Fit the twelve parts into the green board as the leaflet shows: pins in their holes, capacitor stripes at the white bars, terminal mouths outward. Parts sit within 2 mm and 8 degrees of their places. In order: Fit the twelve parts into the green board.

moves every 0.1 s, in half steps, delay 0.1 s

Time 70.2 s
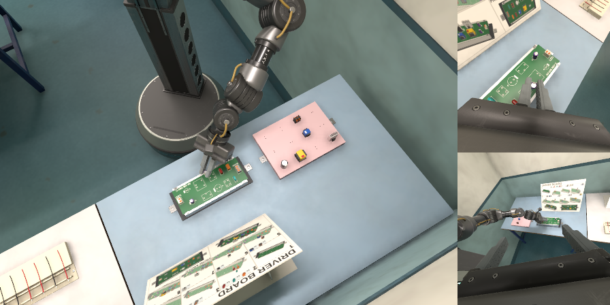C569 R390605397568556453438509422110e298523446 L460734323462574445418500557011e522663412

L453500473502538501500
L453502473500538500500
L455502477501536498500
L462504478501530498500
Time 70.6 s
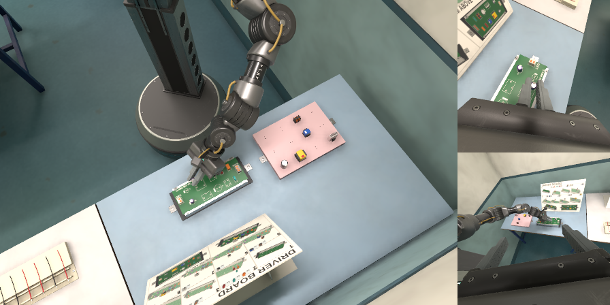C569 R390605397568556453438509422110e298523446 L451735317448574458437500578011e515662400

L467506482500526500500
L477514488500520500500
L485520493500512500500
L493524496
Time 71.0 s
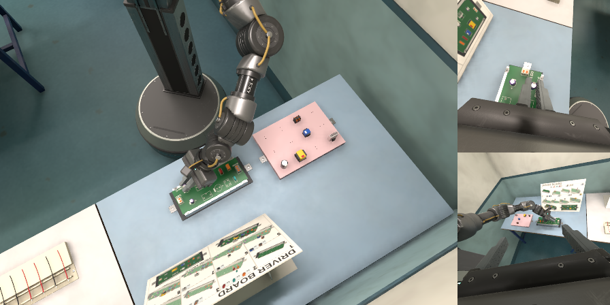C569 R390605397568556453438509422110e298523446 L445737314441574468452500587011e506661391

L498522499
L500512500
hold
hold
